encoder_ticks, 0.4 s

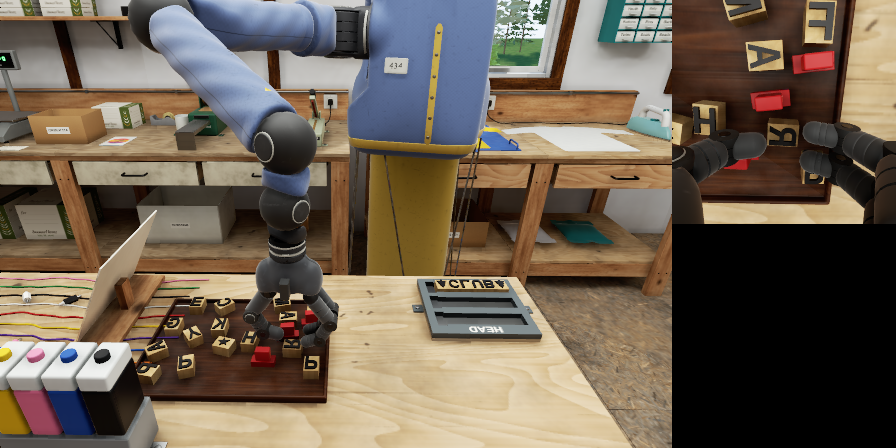R joints 96 26 -115 89 -67 5 52, 823 -130 39, -1 0 -100, -20 98 0, 32, tips 0 -28 159, 15 27 160, -15 27 160. Torso joints 720. Base. Camera 1360 93 554, -87 -23 -44, -25 97 0
3138,2342,734,3066,1281,2109,2642,32,0,-28,159,15,27,160,-15,27,160,720,0,0,2048

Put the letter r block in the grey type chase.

3128,2340,733,3060,1287,2102,2639,32,0,-28,159,15,26,160,-15,26,160,720,0,0,2048
